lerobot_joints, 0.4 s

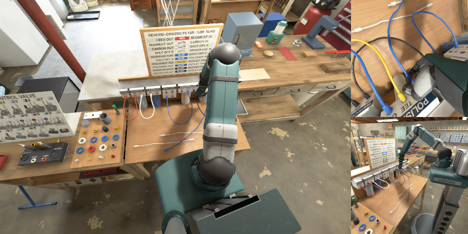R joints 24 53 93 20 -119, 582 -269 205, 23 -68 -70, 8 73 -68, 2, tips 18 35 106, 18 57 108, 7 45 62. Torso joints 843. Base. Head -18 58. Camera 6 151 980, 50 -16 -85, -31 -95 0
{"j1.pos": 23.7, "j2.pos": 52.6, "j3.pos": 93.0, "j4.pos": 19.6, "j5.pos": -118.7, "grip.pos": 2, "thumb_x.pos": 17.6, "thumb_y.pos": 34.8, "thumb_z.pos": 105.5, "index_x.pos": 18.5, "index_y.pos": 57.1, "index_z.pos": 107.6, "middle_x.pos": 6.6, "middle_y.pos": 45.5, "middle_z.pos": 62.1, "t1.pos": 843.2, "forward.pos": 0.0, "left.pos": 0.0, "turn_left.pos": 0.0, "pan.pos": -18.0, "tilt.pos": 58.3}

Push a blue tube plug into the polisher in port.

{"j1.pos": 23.5, "j2.pos": 54.2, "j3.pos": 90.6, "j4.pos": 20.4, "j5.pos": -119.1, "grip.pos": 0, "thumb_x.pos": 18.7, "thumb_y.pos": 41.2, "thumb_z.pos": 102.6, "index_x.pos": 19.6, "index_y.pos": 49.1, "index_z.pos": 102.7, "middle_x.pos": 6.6, "middle_y.pos": 45.5, "middle_z.pos": 61.1, "t1.pos": 843.2, "forward.pos": 0.0, "left.pos": 0.0, "turn_left.pos": 0.0, "pan.pos": -18.1, "tilt.pos": 58.3}
